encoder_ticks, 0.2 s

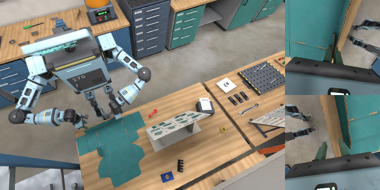R joints 78 46 -90 121 64 -75 -13, 367 -155 55, 10 13 -99, 100 -2 9, 37. L joints 88 33 -101 106 77 -69 -11, 408 105 52, 2 -13 -99, -100 -8 -1, 7. Torso joints 508. Base. Camera 885 180 1151, -47 16 -87, 39 92 -4
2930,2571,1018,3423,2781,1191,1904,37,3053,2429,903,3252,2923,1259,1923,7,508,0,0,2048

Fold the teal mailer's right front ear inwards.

2937,2556,1026,3374,2823,1191,1862,60,3054,2426,902,3250,2925,1256,1923,4,508,0,0,2048
